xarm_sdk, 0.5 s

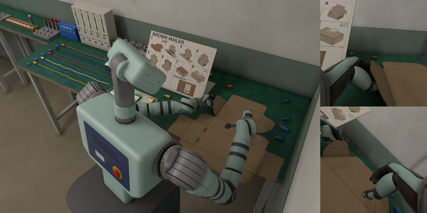R 618 -151 52, 37 19 -91, 87 27 41, 29, tips 13 15 106, 18 56 105, 3 57 105. L 650 39 17, 52 -61 -60, -83 -52 -19, 22, tips 13 -23 104, 18 -57 106, 4 -57 105. Base. Camera -279 -512 1037, 49 53 -70, 70 -72 -5
right.set_servo_cartesian([618.3, -150.7, 52.1, 155.7, -3.6, 108.8])
right.set_gripper_position(305)
right.move_thumb(12.5, 15.1, 105.9)
right.move_index(17.6, 56.4, 105.2)
right.move_middle(3.4, 56.8, 105.1)
left.set_servo_cartesian([649.9, 39.1, 17.4, -162.5, -50.8, -72.0])
left.set_gripper_position(228)
left.move_thumb(12.7, -22.5, 104.5)
left.move_index(17.7, -56.5, 105.6)
left.move_middle(3.6, -57.0, 105.4)
base.move(0.0, 0.0, 0.0)

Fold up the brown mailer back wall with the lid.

right.set_servo_cartesian([540.4, -155.3, 54.2, 162.3, 6.4, 126.3])
right.set_gripper_position(588)
right.move_thumb(12.6, 5.1, 104.9)
right.move_index(17.6, 73.4, 105.2)
right.move_middle(3.3, 73.8, 105.1)
left.set_servo_cartesian([650.8, 38.8, 16.2, -162.6, -50.7, -71.9])
left.set_gripper_position(230)
left.move_thumb(13.1, -22.7, 104.5)
left.move_index(17.7, -56.2, 105.6)
left.move_middle(3.5, -56.4, 105.4)
base.move(0.1, 0.0, 0.0)
